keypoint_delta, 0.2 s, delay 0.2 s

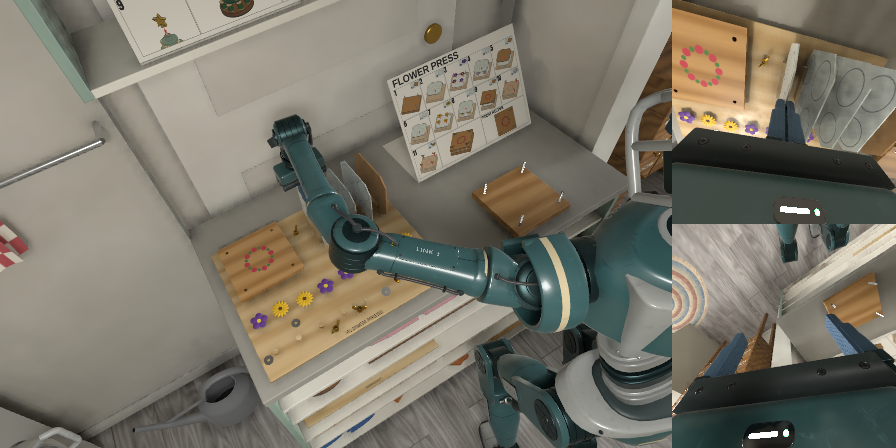R 642 658 696, 0 100 0, -99 0 -16, 110. L -172 822 729, 0 100 1, 87 -1 49, 1. Base. Camera 980, -10 79 61, 99 12 0

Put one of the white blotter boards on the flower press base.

R500500500 L500478500496500498504500502 B500500500
